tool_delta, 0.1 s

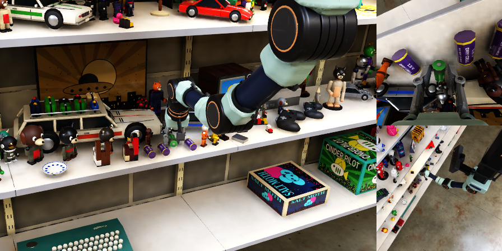R -8 691 1354, -8 93 37, -98 0 -20, 36. Base. Camera 713, 3 42 90, 100 -6 0

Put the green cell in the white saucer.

R500500500500500500477 B500500500
